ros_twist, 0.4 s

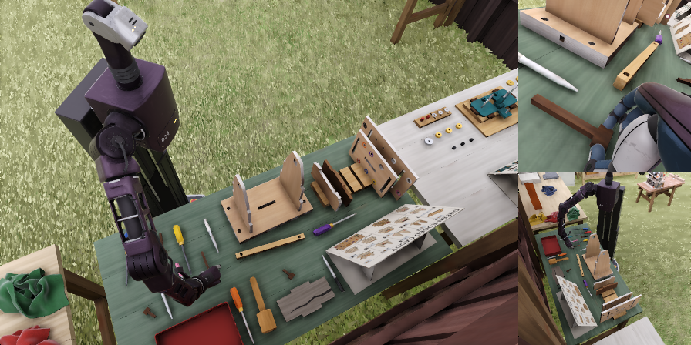R 314 -268 20, -25 23 -94, 67 74 0, 11, tips 15 22 91, 14 54 92, 5 38 53, -9 35 47, -18 35 43. Base. Camera 578 -483 1300, -16 47 -87, 94 34 1

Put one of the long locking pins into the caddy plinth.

twist: {linear: {x: 0.114, y: -0.042, z: 0.102}, angular: {x: -0.28, y: -0.16, z: -0.33}}
gripper: {position: 0.000}
thumb: {thumb_x: 0.000, thumb_y: 0.000, thumb_z: 0.000}
index: {index_x: 0.000, index_y: 0.000, index_z: 0.000}
middle: {middle_x: 0.000, middle_y: 0.000, middle_z: 0.000}
ring: {ring_x: 0.000, ring_y: 0.000, ring_z: 0.000}
little: {little_x: 0.000, little_y: 0.000, little_z: 0.000}
cmd_vel: {linear: {x: 0.000, y: 0.000}, angular: {z: 0.000}}
